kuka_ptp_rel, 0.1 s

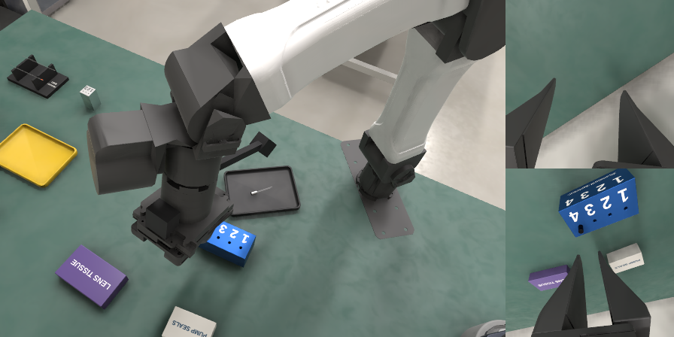R joints 12 7 105 55 79 -31, 374 -226 931, 18 23 -96, -70 71 4, 20. L joints 11 26 73 83 87 12, 387 218 967, -5 -4 -100, -1 100 -4, 75. Camera 382 -18 1409, -17 -52 -84, -98 19 8

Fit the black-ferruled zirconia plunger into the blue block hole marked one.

R: PTP_REL {A1 -0.21, A2 -0.70, A3 1.65, A4 -1.03, A5 0.12, A6 -0.36}
